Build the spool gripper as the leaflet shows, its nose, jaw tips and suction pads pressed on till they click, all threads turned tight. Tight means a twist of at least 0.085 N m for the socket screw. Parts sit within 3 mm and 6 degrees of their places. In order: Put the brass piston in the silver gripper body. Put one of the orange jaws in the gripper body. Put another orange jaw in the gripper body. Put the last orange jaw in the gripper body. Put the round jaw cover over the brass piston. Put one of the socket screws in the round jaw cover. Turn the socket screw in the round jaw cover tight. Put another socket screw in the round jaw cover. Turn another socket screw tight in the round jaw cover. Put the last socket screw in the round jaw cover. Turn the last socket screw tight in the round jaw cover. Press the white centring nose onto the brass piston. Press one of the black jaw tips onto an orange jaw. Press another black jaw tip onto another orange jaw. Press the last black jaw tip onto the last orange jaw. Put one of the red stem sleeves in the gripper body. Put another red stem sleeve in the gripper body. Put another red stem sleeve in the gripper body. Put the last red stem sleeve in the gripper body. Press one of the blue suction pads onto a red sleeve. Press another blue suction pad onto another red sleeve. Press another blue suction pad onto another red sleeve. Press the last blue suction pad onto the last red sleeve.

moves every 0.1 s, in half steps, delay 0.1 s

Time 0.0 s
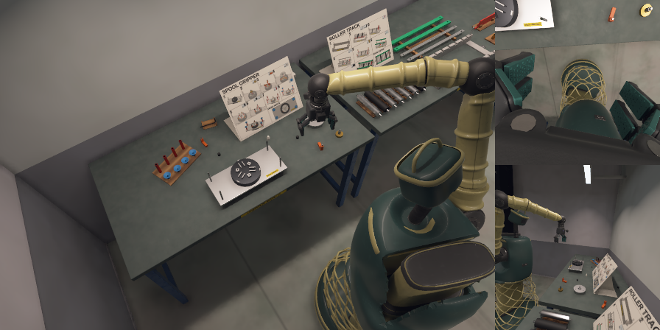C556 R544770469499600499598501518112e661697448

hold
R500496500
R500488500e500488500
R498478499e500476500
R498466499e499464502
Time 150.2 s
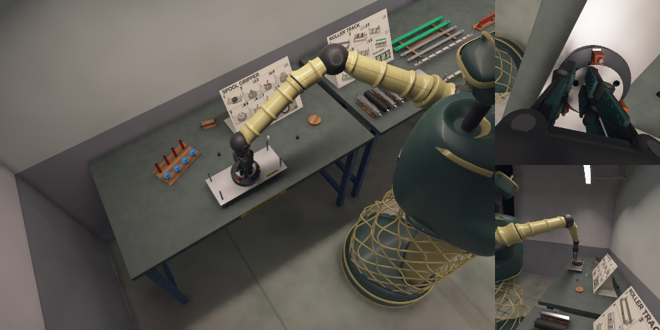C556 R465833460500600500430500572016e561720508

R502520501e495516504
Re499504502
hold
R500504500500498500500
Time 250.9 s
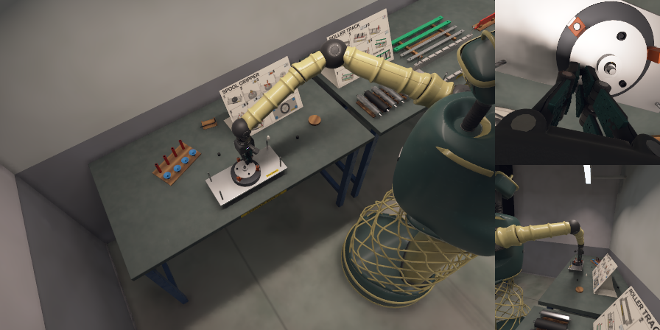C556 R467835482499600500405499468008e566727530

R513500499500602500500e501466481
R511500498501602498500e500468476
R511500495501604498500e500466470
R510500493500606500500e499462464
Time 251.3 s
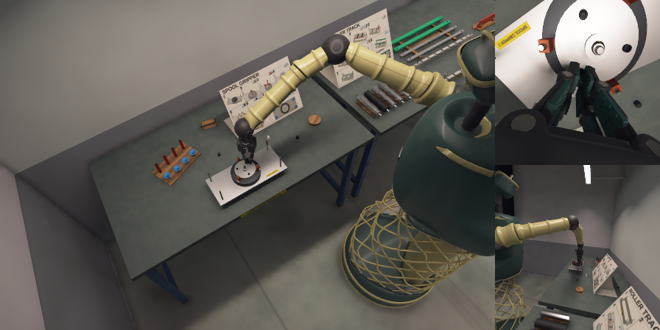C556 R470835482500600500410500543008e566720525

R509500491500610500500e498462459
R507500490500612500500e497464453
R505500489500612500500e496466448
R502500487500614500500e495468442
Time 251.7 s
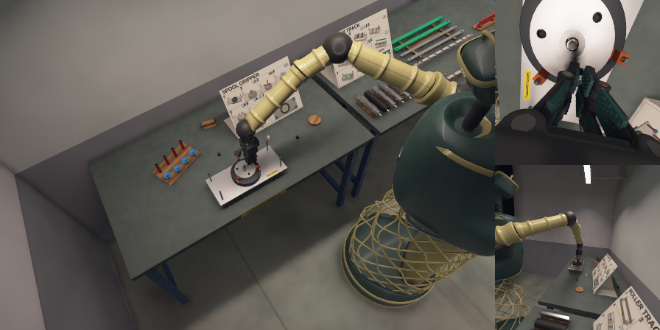C556 R471835480500600500471500596008e566711515

R499500487500608500500e494474444
R497500490500588500500e495480452
R497500493500564500500e497486463
R500500497500534500500
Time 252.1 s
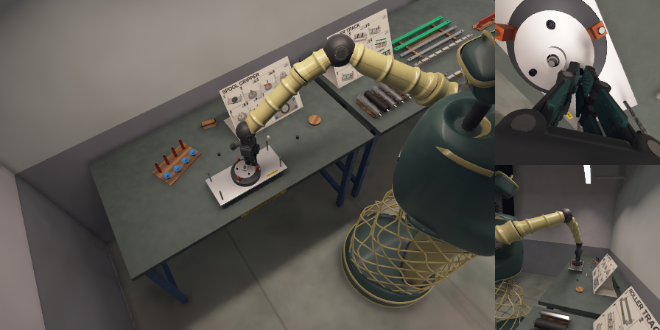C556 R471835477500600500542500591008e565707505

hold
hold
R502500501500494500510
R502500504500474500506
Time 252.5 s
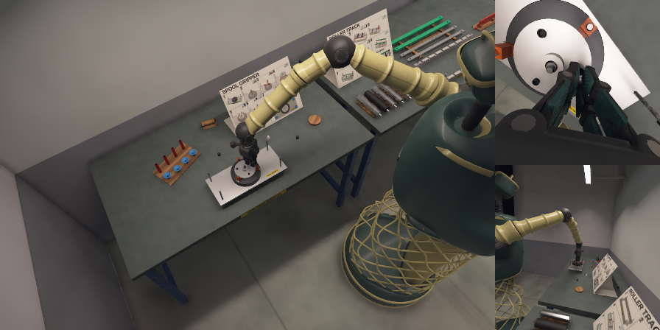C556 R471835477500600500550500587008e565707504

R504498508500448500500
R505498511500420500500e506516549
R503498512500398500500e507526559
R501500516501388498500e505534561
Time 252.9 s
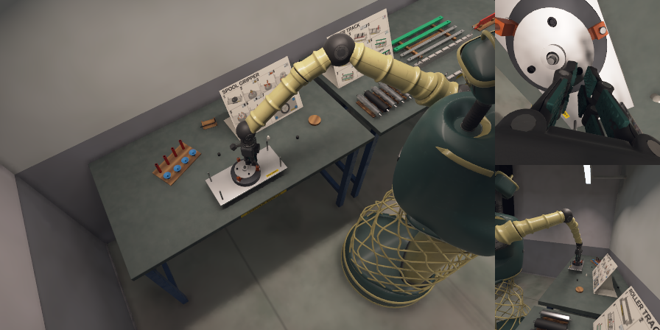C556 R472835478500600500516500599014e565708510

R498500513501386498500e505538558
R493500510500388500500e504546560
R490500510500390500500e503548554
R489500509500394500500e501542540
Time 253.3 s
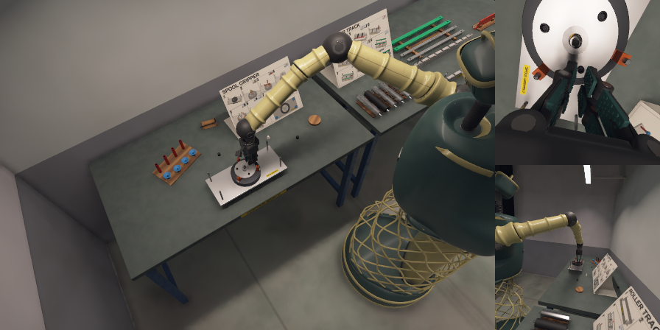C556 R471835482500600501429500570014e567719526

R488500506500396500500e499538529
R487500501501396498500e498538520
R487500498501396498500e497538518
R487500498500396500500
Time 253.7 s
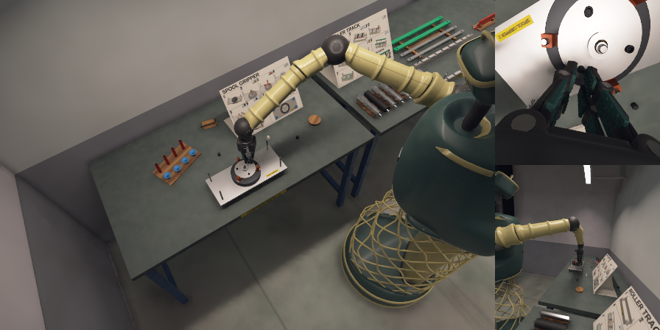C556 R468835483500600501400500500014e566728531

R489502495500396500500
R490502490500396500500e496534509
R491500489500410500500
R493502493500430500486
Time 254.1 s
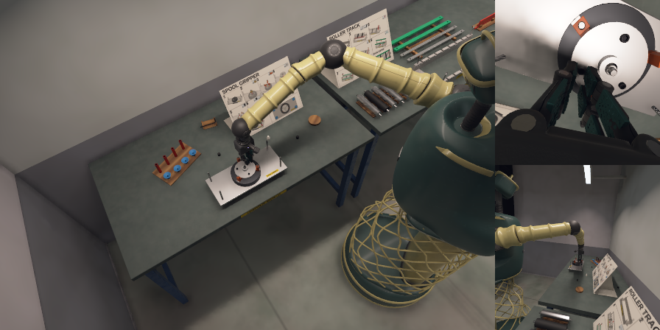C556 R466835482500600500429500430014e565734533

R498500496500474500500
R504500501500524500500
R506500505500566500500
R511500505500590500500
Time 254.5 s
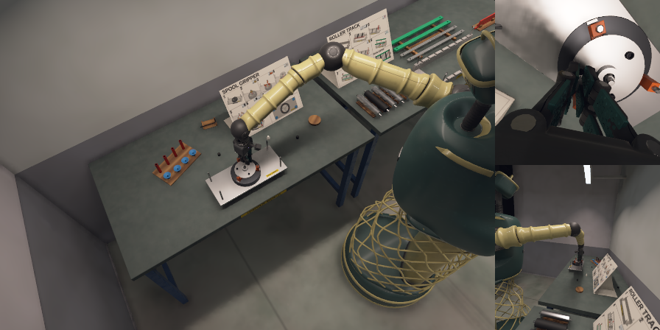C556 R465835481499600500433500426008e565733532

R512500504500602500500
R513500502500604500500
R513500499500606500500e501466481
R513500499501604498500e501468478
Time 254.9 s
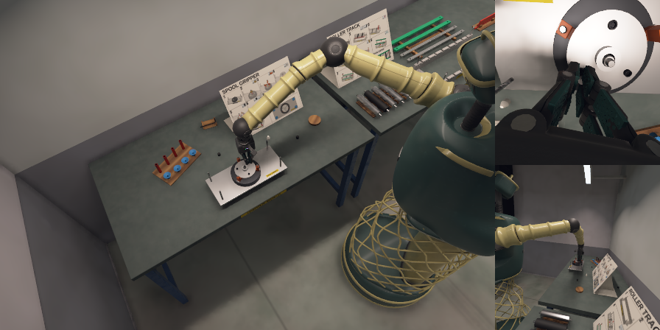C556 R468835482499600500402499482008e566726529

R511500498500606500500e500464473
R511500495500606500500e499462467
R510498493500608500500e497464460
R509498491500608500500e499462457
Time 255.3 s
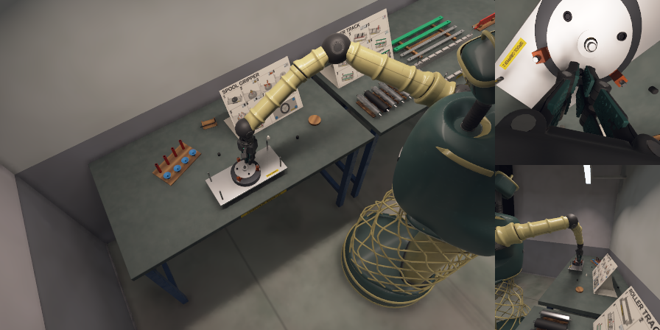C556 R470835481499600500424499565008e566717522

R507498487500614500500e498464452
R504498488500614500500
R499498487499614502500
R498498489499604502500
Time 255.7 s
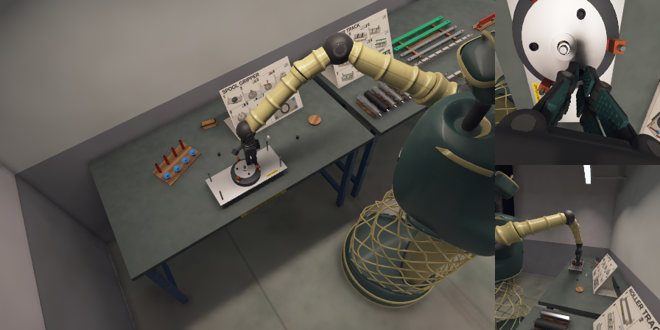C556 R472835479500600500498500600008e565709510

R499498492500582500500e496482458
R498498496500544500510
R500498503500492500506
R504498508500444500500
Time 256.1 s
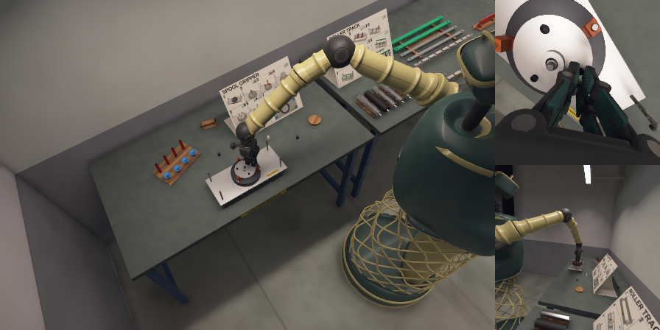C556 R471835477501600500543500590014e565707505

R506500512500410500500e507518552
R502498514500394500500e507528562
R499500514500388500500e505534561
R496500512501386498500e505538558
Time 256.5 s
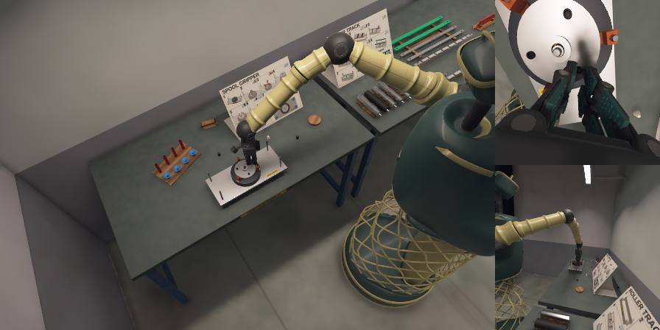C556 R472835480500600500477500597014e566712517

R492500511501388498500e502548558
R489500509500392500500e501548550
R488502506498394499500e500544537
R488500503500396500500e500538527
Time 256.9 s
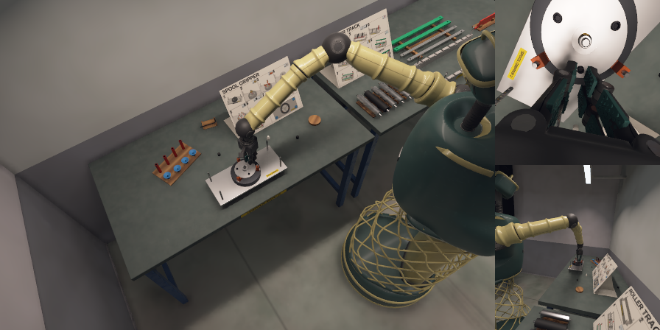C556 R470835482500600500412500548014e566722528

R487500501500396500500e499536522
R486500499500398500500e497536518
R488502496500396500500e495536514
R489502492500396500500e496532509
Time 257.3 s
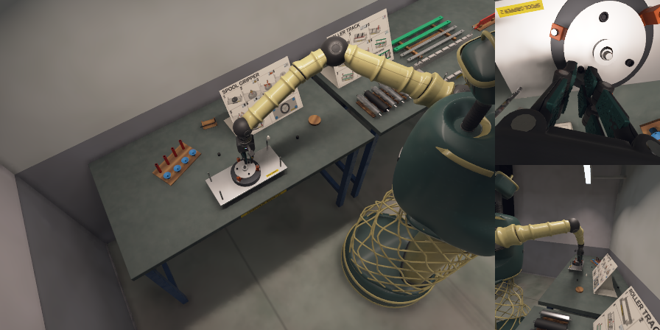C556 R467835483500600500404500473014e566730532

R490502490500400500500e495530506
R493500490500416500500e496524505
R496502492500438500500e498518503
R498500496500468500500e499510502
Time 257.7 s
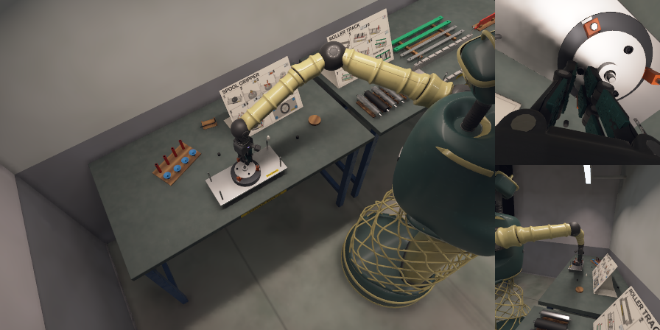C556 R465835481500600499442499418014e565735532

hold
hold
R502498501500504500486
R503500502500524500500
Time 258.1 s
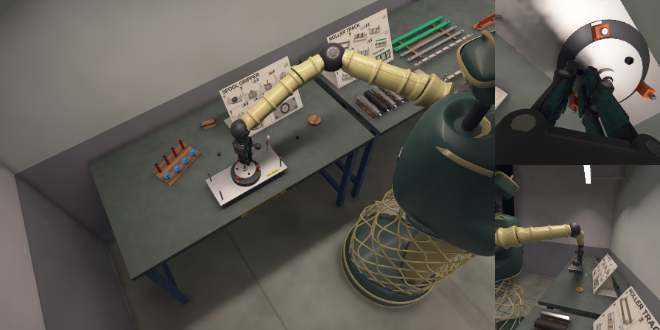C556 R465835481500600499450499414014e565736533

R504500505500548500500
R505500504500558500500
R505500504502558501500e504484498
R505500504502544501500
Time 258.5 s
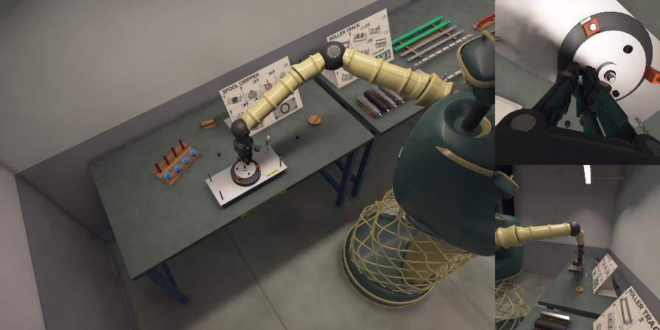C556 R466835482499600499424499435009e566732532

R503500502500528500500
R502500501501520498500
R502500501501520498500
R502500501500520500500
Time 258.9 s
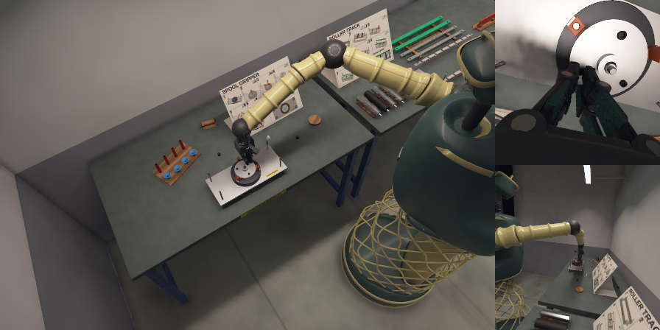C556 R466835482500600500412500452008e566731531

R503500500500522500500
R504500501500534500500
R506500502500550500500e502486497
R507500500500558500500
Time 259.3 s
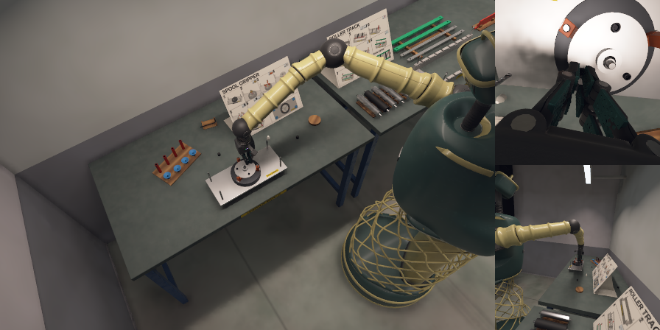C556 R467835482500600500405500470008e566729531

R500500500500494500500
hold
hold
R500500500
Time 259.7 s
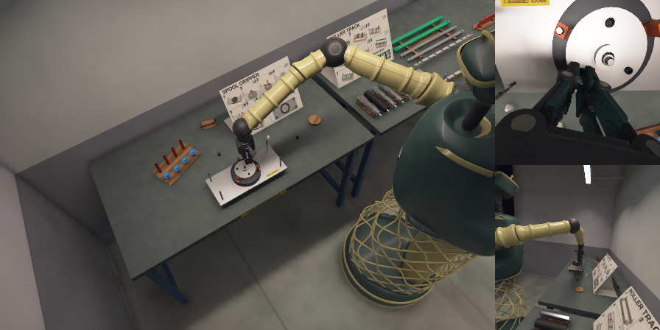C556 R467835482500600500402500478008e566728530

hold
R500500500500502500500
R503500500500516500500
R504500501500538500500
R508500499500564500500e501482491
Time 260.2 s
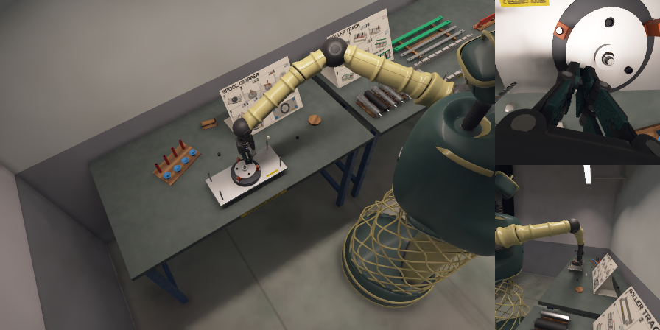C556 R468835483499600500401499486008e566727530

R511500498500584500500
R511500498500594500500
R511498495501598498500e500470476
R510498493501596498500e498472472
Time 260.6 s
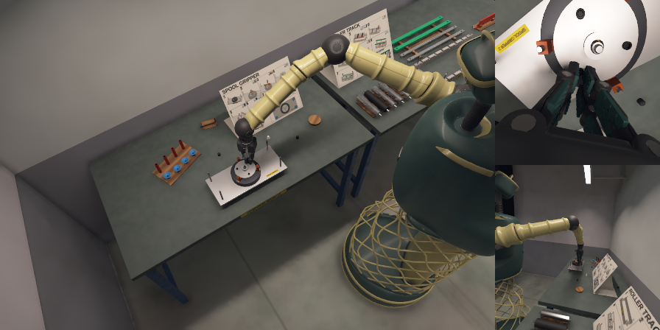C556 R470835482499600500408499539009e566722527

R509498491500596500500
R506498492500580500500
R502498494500562500510
R500498497498536499505
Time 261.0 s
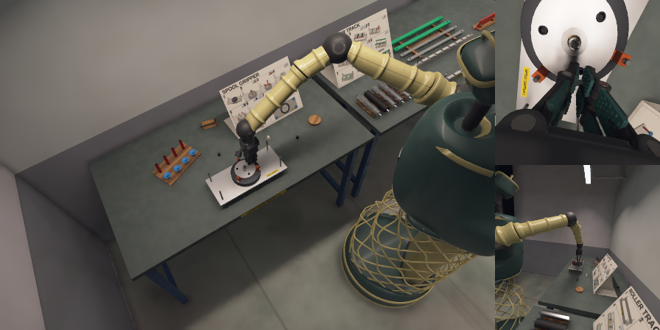C556 R471835481500600501452499588008e566715520

hold
hold
R501500498
hold
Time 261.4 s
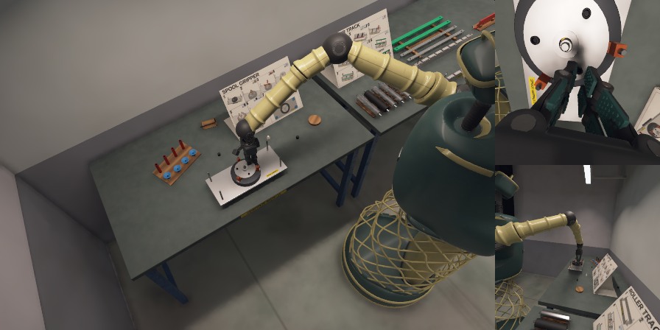C556 R471835480501600500467500594014e566714518

hold
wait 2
R500490500
R500480500
R500470500
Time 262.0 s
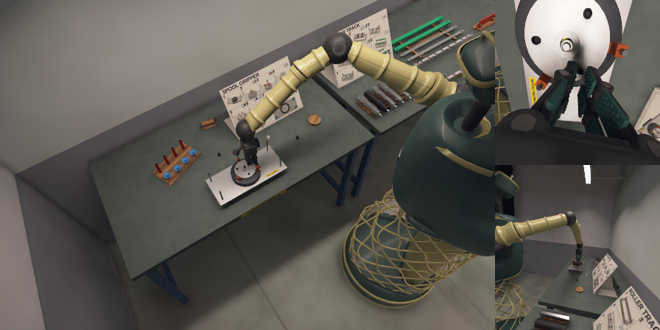C556 R471834480501600500466500594014e566713518

R502462504500500500524e513480509
R513450529500502500500e526468529
R527440559500504500500e540454544
R536446580500506500500e548456557
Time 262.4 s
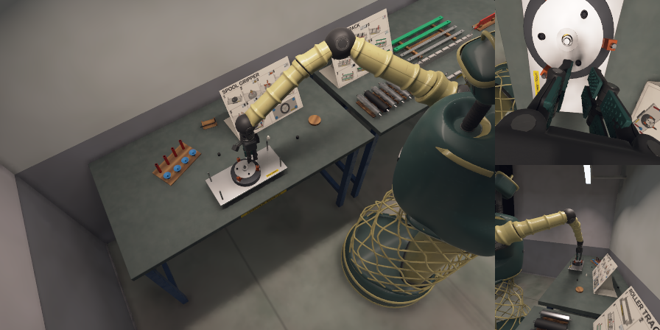C556 R473825484500600500467500594038e572705523

R541464594500506500500
R540484598500506500500
R540496598500506500500
R543512598501506498500e540498564
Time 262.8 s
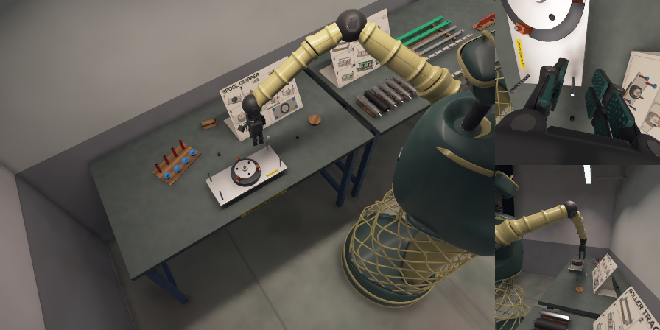C556 R482818504499600500471500596038e582699537

R540528595501504498500
R535552585498504499500
R528572570500506500500
R521586550501506498500
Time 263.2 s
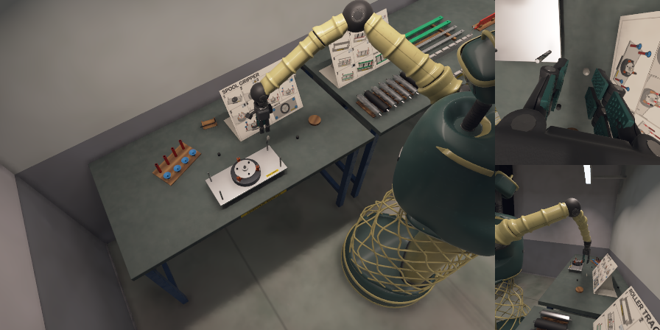C556 R489824522500600500474500597038e587701546

R514588532501506498500e485548517
R507574515e485544511
R503552507
R502526501
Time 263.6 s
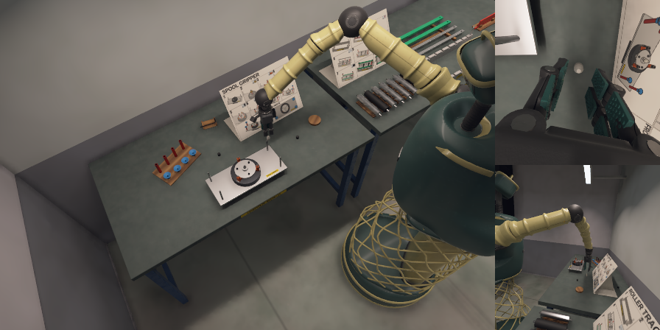C556 R493844530501600500478501598038e584712551

hold
R500500497
hold
hold
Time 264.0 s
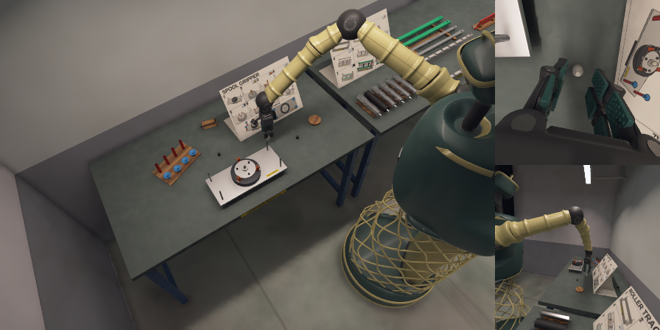C556 R493846530500600500478500598038e584713550

hold
R503512500
R503528502
R502540501
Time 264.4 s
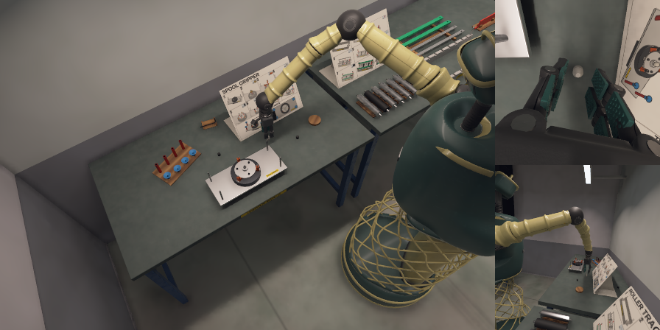C556 R493848530500600500478500598038e584713550

R502540501
R502534501
R500528500
R500516500
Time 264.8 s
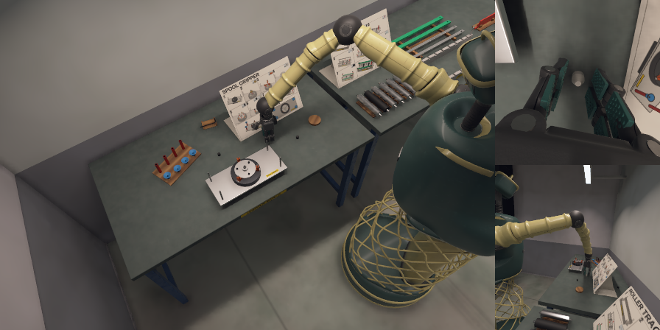C556 R493857530501600500478500598038e581719550

hold
hold
R500498500500500500462
hold
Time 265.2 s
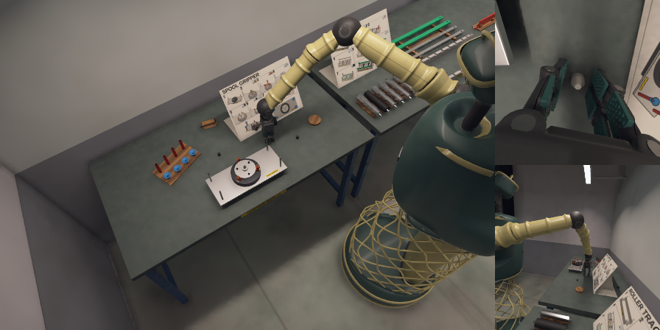C556 R493857531500600500478500598036e581719550

hold
hold
hold
hold
R500490497
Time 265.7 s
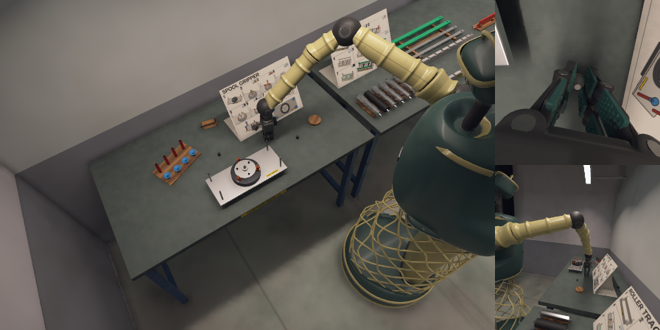C556 R493857531501600500478500598015e581719550

R497478498e508490503
R481458496e507486500
R463442493e500484490
R449434475e490484476
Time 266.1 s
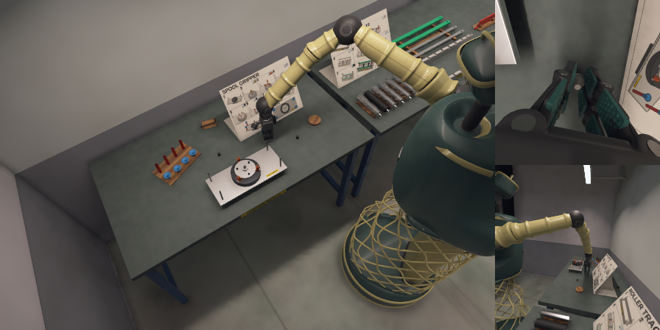C556 R490851530500600500478500598015e581716549

R443436456e481488464
R442438443e476488455
R444442435e474490451
R447450430e472494447
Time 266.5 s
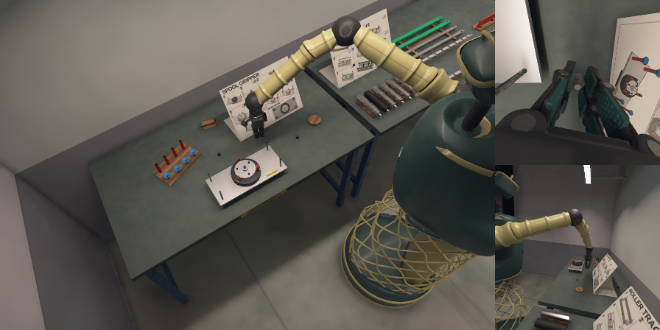C556 R480838522501600500478500598015e578714543

R447452427e470498446
R449456424e471498444
R450458419e471502442
R451462418e473504438
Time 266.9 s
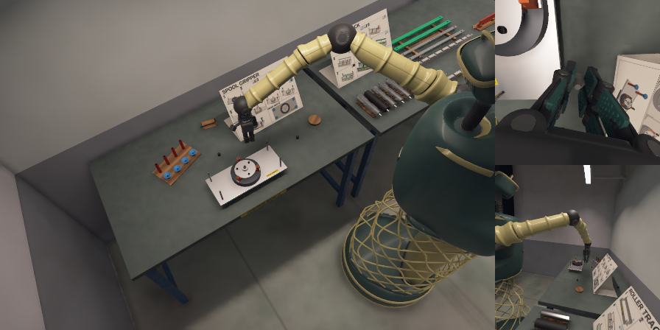C556 R468828507501600500478500598015e571714531

R453466414e470510436
R457470412e473510436
R463476411e474510434
R471486410e477510436
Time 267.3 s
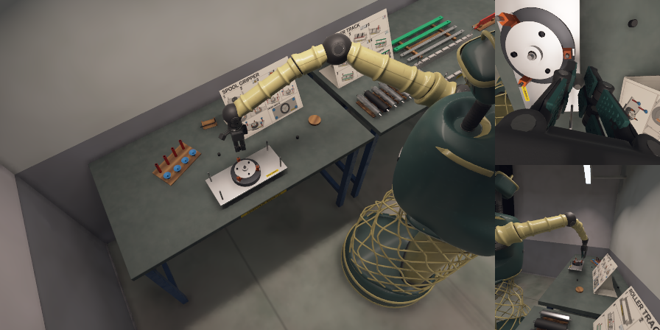C556 R457820486501600500478500598015e563716513

R480496412e481512442
R495510435e489506460
R508516461e496502485
R509512484
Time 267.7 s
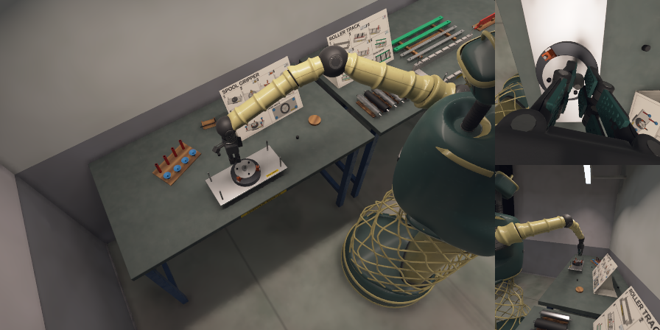C556 R454820470501600500478500598015e560718504

R505504496499500502500
R500500500
hold
R502500501
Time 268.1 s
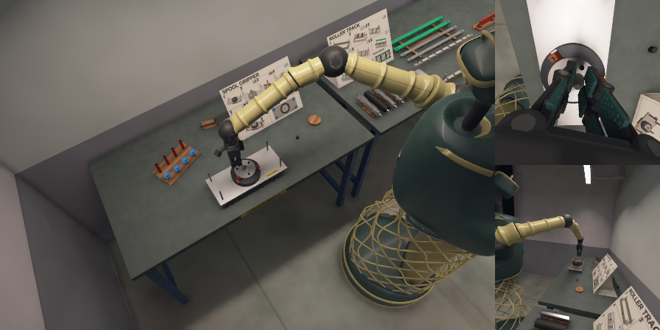C556 R455821469500600500478500598015e560718505

R515500503
R530502507
R537510510
R539520508
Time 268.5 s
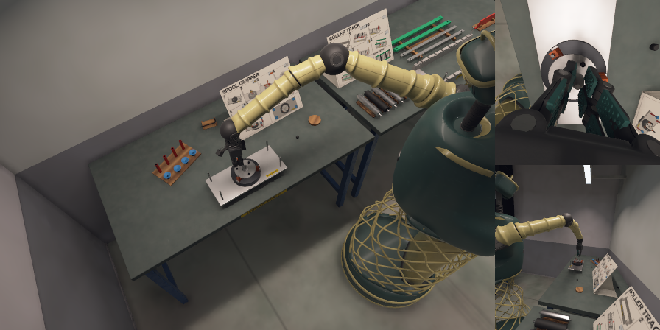C556 R458821469500600500478500598015e562715506

R525528506
R510532503
R503532500
R501528498
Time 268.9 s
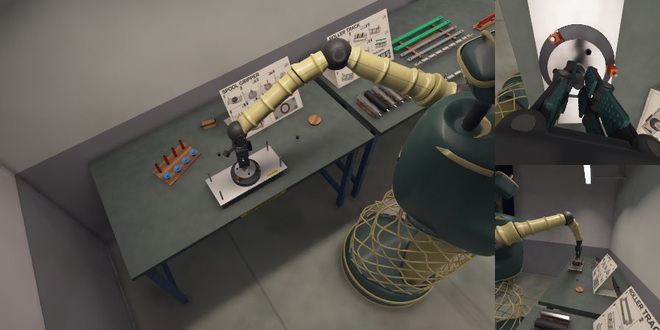C556 R463828471500600500478500598015e562715509

R500524500
R500522500
R500518500
hold
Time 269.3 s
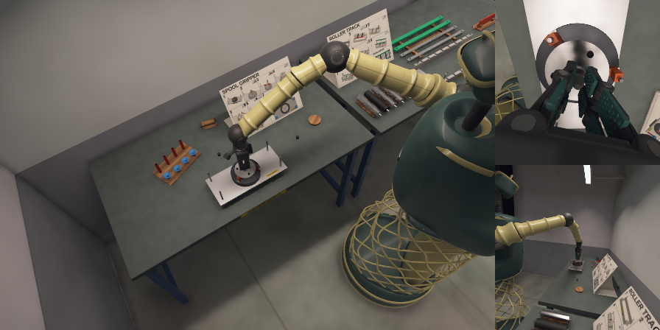C556 R463831471500600500478500598015e562716508

hold
R500506500
R500494500e503498507
R500492500
hold
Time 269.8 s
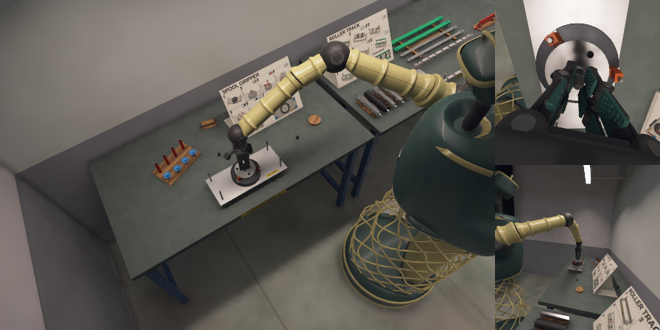C556 R463830471500600500478500598015e562716509

hold
R500496500500500500514
R500498500
hold
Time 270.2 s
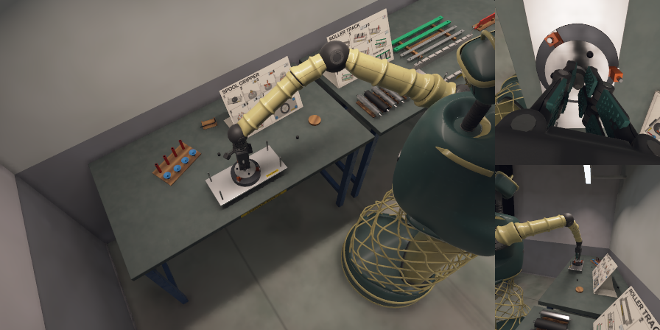C556 R463830471500600500478500598018e562716509

hold
hold
hold
hold
R503478500
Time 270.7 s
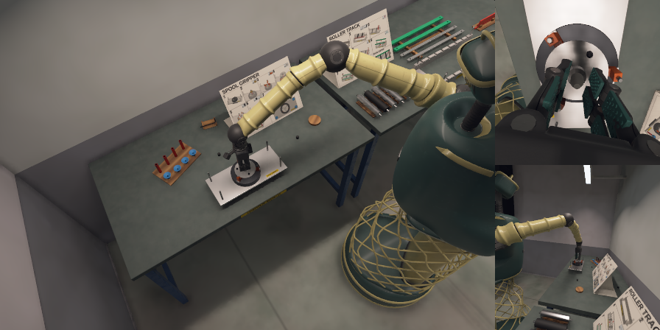C556 R463830471500600500478500598029e562716509

R505456504500500500507
R525442520
R549444541
R570462560e553438560
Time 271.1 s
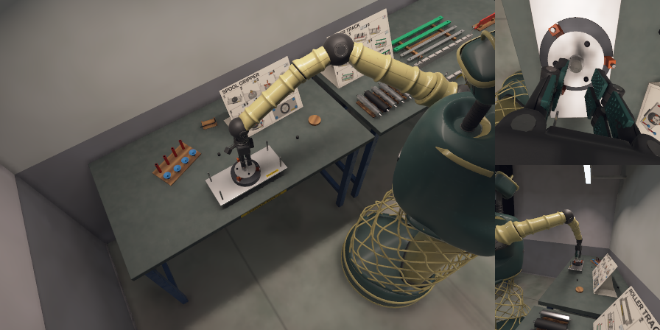C556 R469820475500600500478500598036e568706514

R582482571e556446570
R586498575e556454570
R588506573e556458565
R588514573501500498500e554468562
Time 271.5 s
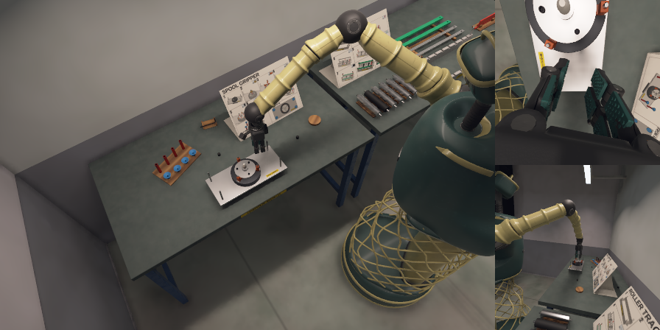C556 R487818490499600500478500598036e580695528

R586516572e553474560
R585522574e552478558
R583526573e550482554
R583532570e547488551
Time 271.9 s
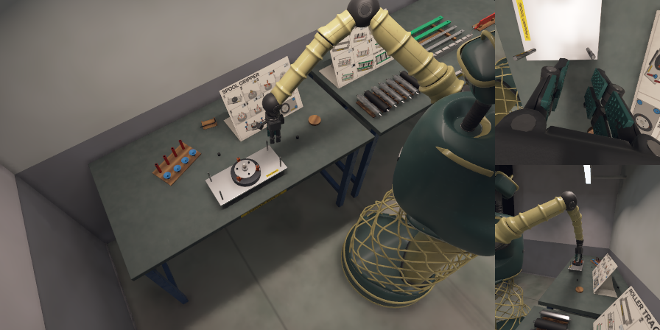C556 R503822504499600500478500598036e589690538

R583536570e545492550
R578542566e540498547
R575548564e534504542
R568558557e523512534
